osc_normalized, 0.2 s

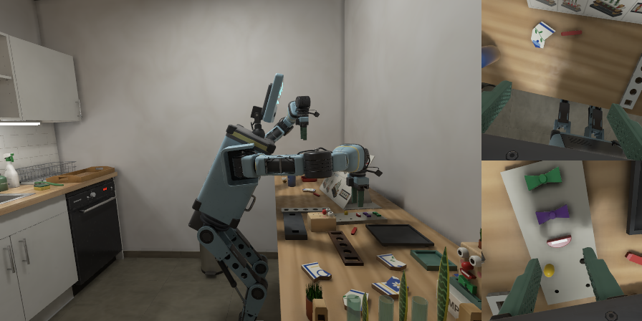R 555 -206 81, -1 -1 -100, 12 -99 1, 48. L 378 210 354, 0 0 -100, 0 -100 0, 110. Base. Camera 187 -1363 451, -12 98 -14, 99 11 -5

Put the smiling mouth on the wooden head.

[0.024, 0.009, -0.125, 0.000, 0.000, 0.000, 0.12, 0.000, 0.000, 0.000, 0.000, 0.000, 0.000, -1.00, 0.000, 0.000, 0.000]
